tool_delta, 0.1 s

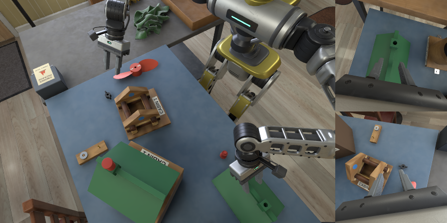R -240 586 516, -26 87 -43, -86 0 52, 42. L 239 671 100, 27 86 -42, -85 1 -53, 42. Base. Camera 771, -4 88 48, 100 4 0

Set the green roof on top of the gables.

R500500500 L499500524500500500500 B500500500
